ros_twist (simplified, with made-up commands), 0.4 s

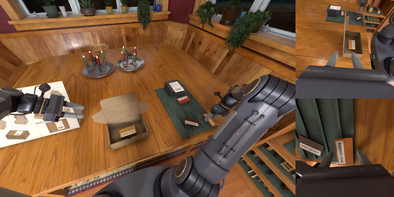R 315 -542 806, 0 26 -96, 1 -96 -26, 76. L 442 184 1004, 5 -77 -64, -100 -7 0, 44. Base. Head -17 46. Camera 49 -25 1420, 66 -20 -72, -29 -96 0

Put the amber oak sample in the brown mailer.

right_twist: {linear: {x: 0.000, y: 0.000, z: -0.001}, angular: {x: 0.00, y: 0.00, z: 0.00}}
right_gripper: {position: 0.036}
left_twist: {linear: {x: 0.000, y: 0.000, z: 0.000}, angular: {x: 0.00, y: 0.00, z: 0.00}}
left_gripper: {position: 0.044}
cmd_vel: {linear: {x: 0.000, y: 0.000}, angular: {z: 0.000}}
head: {pan: 0.00, tilt: 0.00}
